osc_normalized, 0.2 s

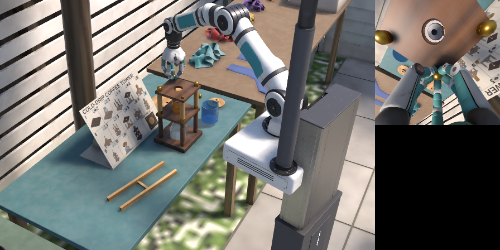R 717 -137 301, 1 0 -100, 100 -5 1, 16, tips 0 -15 146, 15 -5 146, 9 13 146, -9 13 147, -15 -5 146. Base. Camera -607 1284 1438, 53 -61 -59, -75 -66 0

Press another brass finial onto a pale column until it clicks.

[0.002, 0.001, -0.011, 0.000, 0.000, 0.000, 0.99, 0.006, 0.037, -0.025, -0.055, 0.017, -0.056, -0.025, -0.039, -0.039, 0.028, -0.032, -0.040, 0.046, 0.006, -0.045, 0.000, 0.000, 0.000]
